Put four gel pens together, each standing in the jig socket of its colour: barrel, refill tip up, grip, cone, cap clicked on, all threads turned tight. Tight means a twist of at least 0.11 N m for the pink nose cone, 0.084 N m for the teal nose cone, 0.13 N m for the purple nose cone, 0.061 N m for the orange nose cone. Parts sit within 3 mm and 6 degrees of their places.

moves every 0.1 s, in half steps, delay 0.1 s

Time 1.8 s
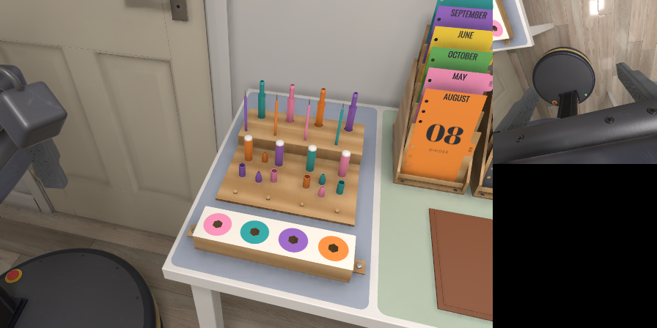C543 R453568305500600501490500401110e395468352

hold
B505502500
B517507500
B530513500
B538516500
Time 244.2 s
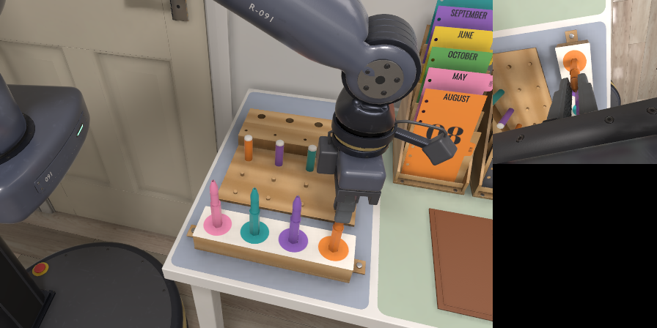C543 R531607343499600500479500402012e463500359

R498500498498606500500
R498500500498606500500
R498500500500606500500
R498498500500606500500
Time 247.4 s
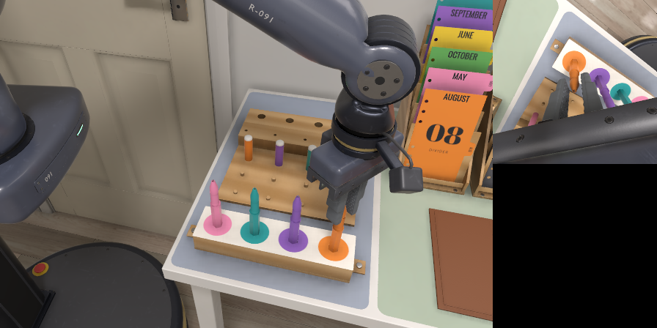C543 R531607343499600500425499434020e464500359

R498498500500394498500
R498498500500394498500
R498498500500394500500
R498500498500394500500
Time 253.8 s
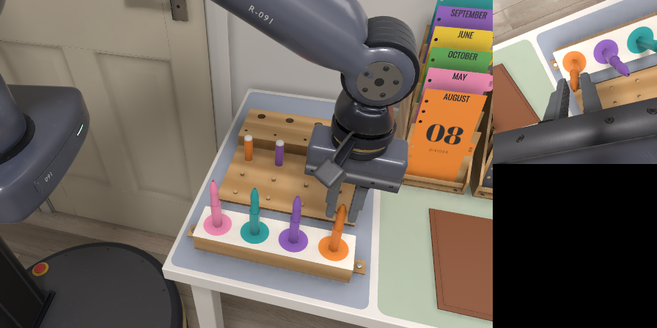C543 R531608343499600500402499520019e464501359

R498498498502390500500
R498498500500390500500
R498498500500390498500
R498498500502390500500
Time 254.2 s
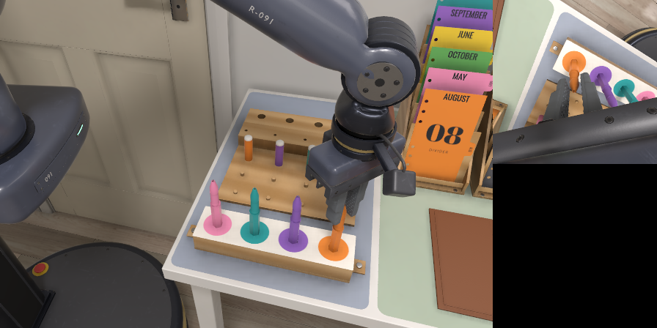C543 R531608343499600500419499441019e464501359

R498498498502390500500
R498498500500388500500
R498498500500390498500
R498498500500390500500
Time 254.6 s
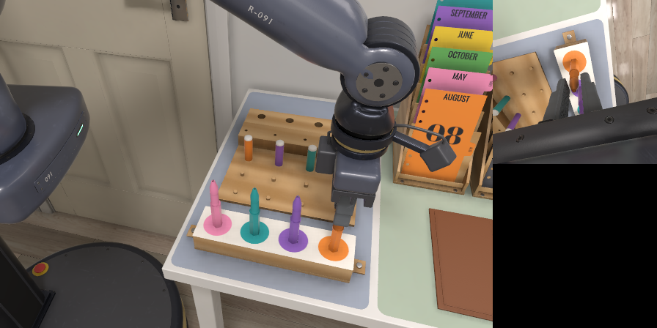C543 R531608343499600501489500401019e464500359

R498498498500392500500
R498500500502388500500
R498498500502390500500
R498498500500390500500
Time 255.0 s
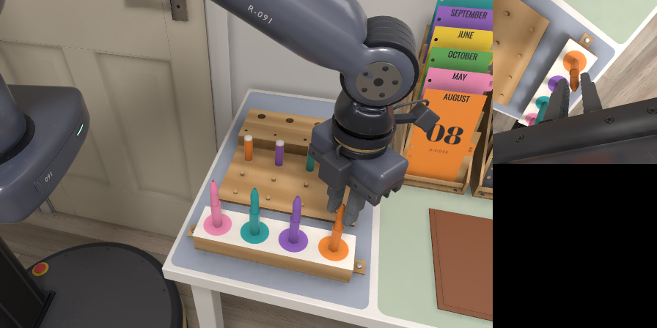C543 R531608343499600501567501426019e464500358

R498498500500390498500
R498498500500398498500
R498498498500436500500
R498498498500478500500
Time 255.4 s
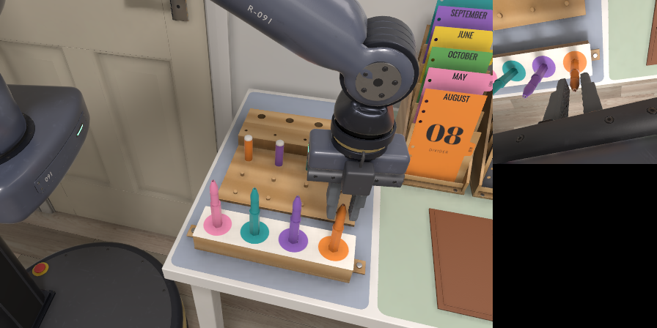C543 R531608343500600501600500497019e463500359

hold
R498498500
hold
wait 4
R496500501500516500481
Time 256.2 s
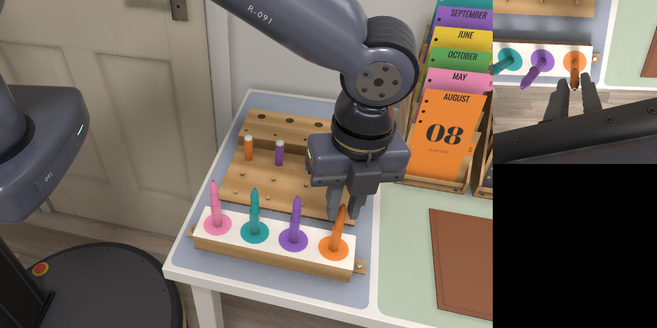C543 R531608343500600501600500507019e464500359

R496500501500538500500
R498498500500570500500
R498498500500596500500
R498498500500606500500
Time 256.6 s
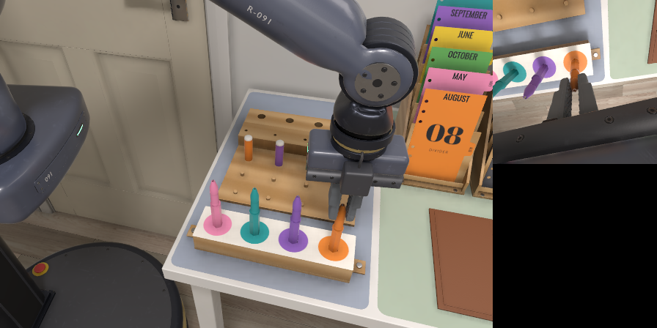C543 R531608343499600501597501477012e463500359

R498498500500608500500
R498498500500612500500
R498498500498610500500
R498498500498610500500
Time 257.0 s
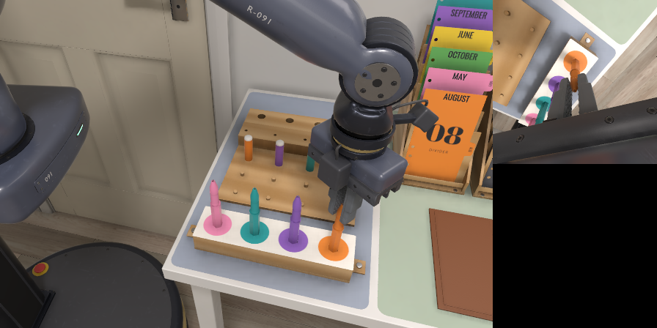C543 R531608343500600501550501413012e463500359

R498498498500612500500
R498498498500610500500
R498498498500610502500
R498498500500608502500
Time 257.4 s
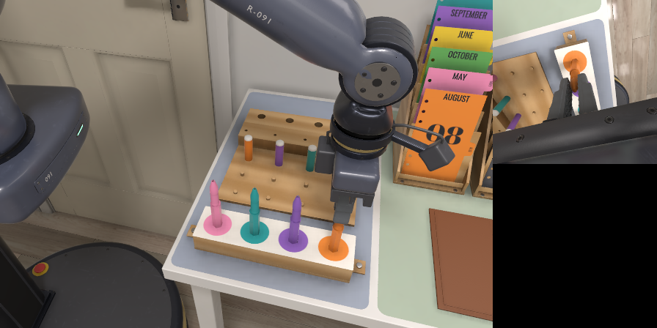C543 R531608343500600501468501405012e463500359

R498498500498610500500
R498498500498610500500
R498498500500610500500
R498498498500610500500
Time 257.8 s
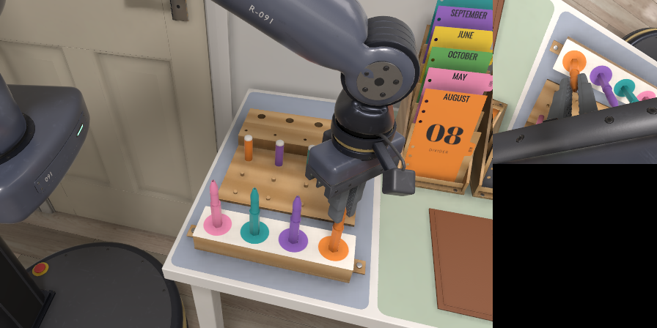C543 R531608343499600500409499459012e464501359

R498498498498612500500
R498498500498610500500
R498498500500610500500
R498498500500610500500
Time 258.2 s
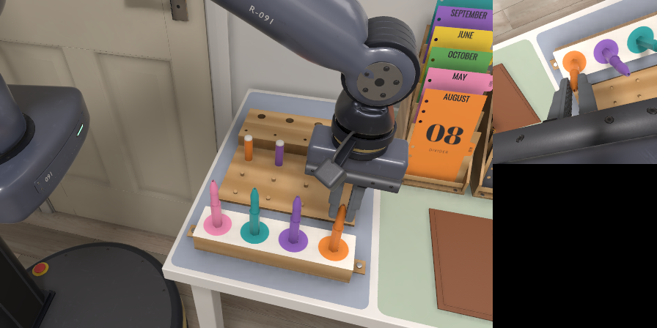C543 R531608343499600501408499540012e464501359

R498498498500612500500
R498498500500610500500
R498498500500606500500
R496498501500564502500
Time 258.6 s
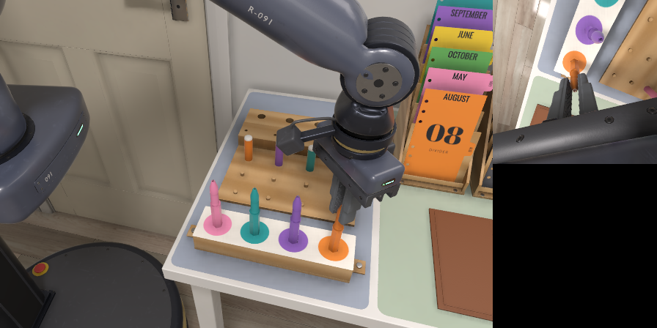C543 R531608343499600501467499595012e464501358

R496498501500522502500
R498498500500504500500
hold
hold
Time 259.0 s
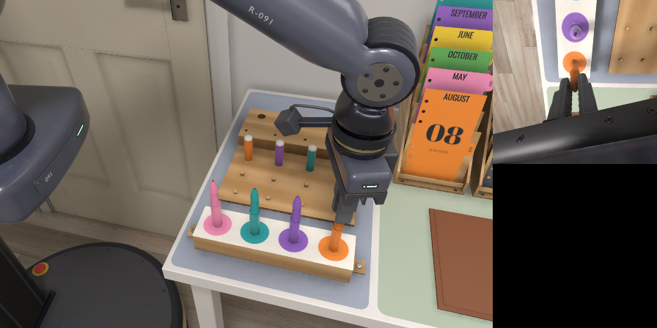C543 R531608343499600501495499600012e464501359

R498498500500502500510
hold
hold
hold
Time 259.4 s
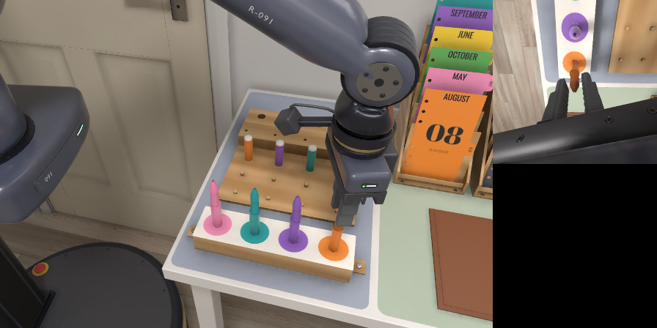C543 R531608343499600501496499600022e464501359

hold
hold
R498482500
R498462500500496500505
R496436503500476500500
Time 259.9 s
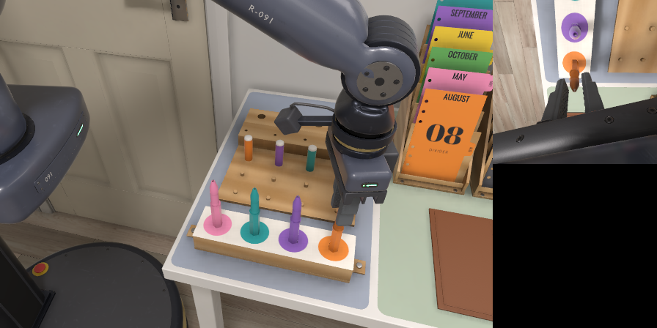C543 R531606343499600501496499600022e463500359

R493420509500454500500
R482418529500432500500
R468440554500418500500
R459474571502412500500
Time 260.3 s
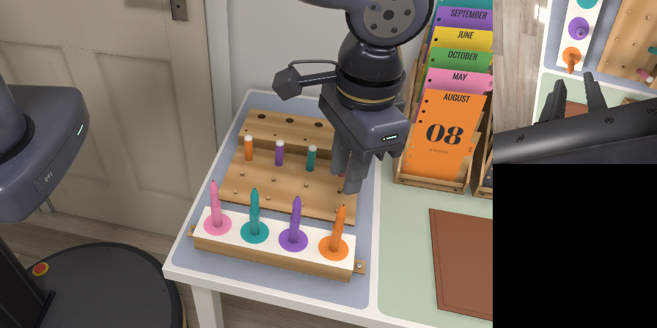C543 R529591346499600501464499593027e457492362

R454508582502410500500
R454530582500410500500
R454538582500408500500
R454542580500410500500
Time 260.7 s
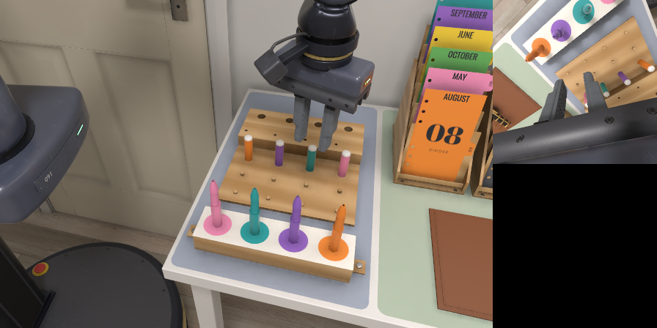C543 R520591363499600500414499550027e450485370

R454542580502410500500
R456540578502412500500
R456540580500412500500
R457540576500412500500
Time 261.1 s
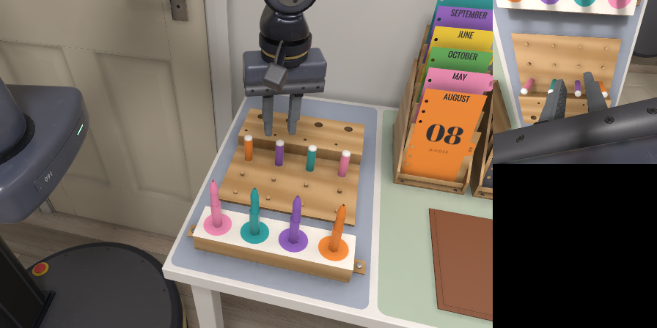C543 R510600381499600500401499484027e449483378

R461540571502408500500
R467538560502410500500
R471536549500414500500
R479532536500426500500
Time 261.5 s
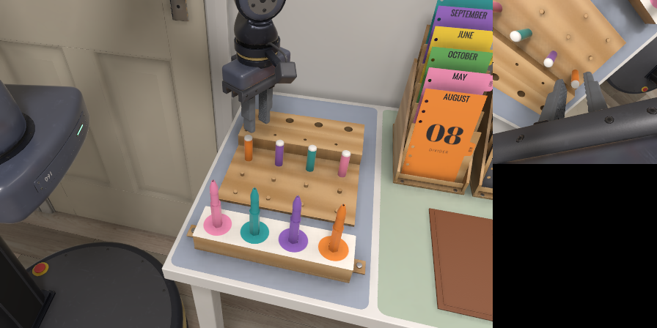C543 R502609396500600500434500425027e449485386

R484530525500438500500
R491524509500466500500
R496518503
R500508498
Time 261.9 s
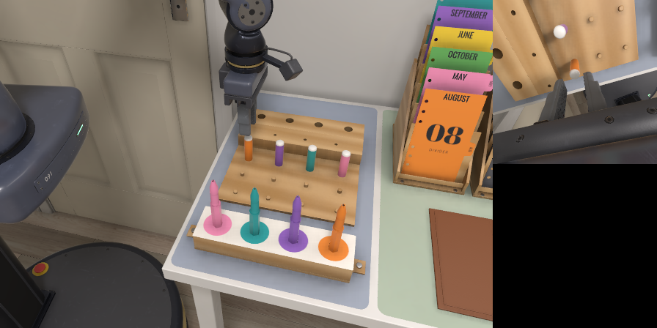C543 R498616402500600499473499404027e452487390

R500500498502500500500
hold
hold
R498512498
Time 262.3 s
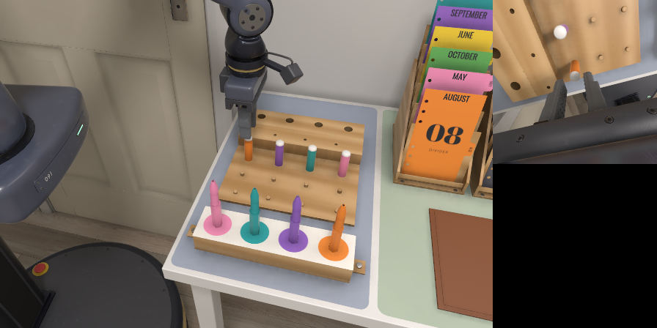C543 R499617402500600500474500404027e452488390

R498526498
R498536498
R500536500
R500528500
